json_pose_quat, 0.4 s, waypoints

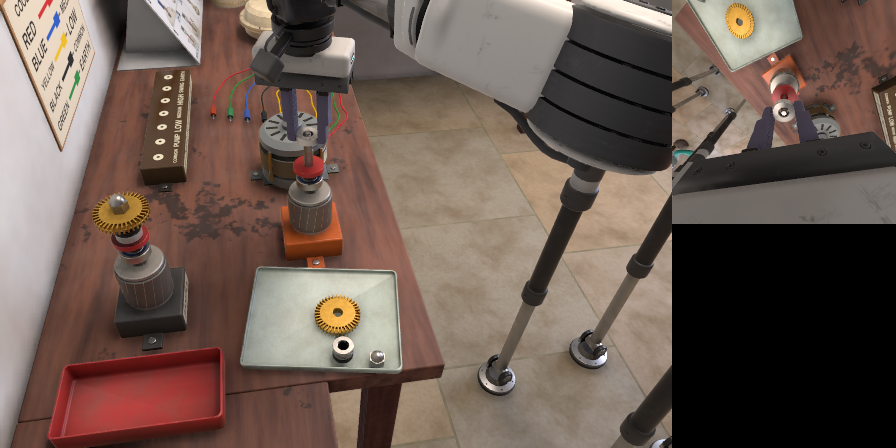R 625 -158 200, -1 0 -100, 87 -50 -1, 29. Camera 785 413 609, -24 -68 -70, -95 32 1
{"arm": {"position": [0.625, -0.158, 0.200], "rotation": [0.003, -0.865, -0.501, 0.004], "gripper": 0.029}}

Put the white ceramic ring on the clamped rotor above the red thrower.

{"arm": {"position": [0.625, -0.158, 0.166], "rotation": [0.000, -0.865, -0.501, 0.005], "gripper": 0.021}}
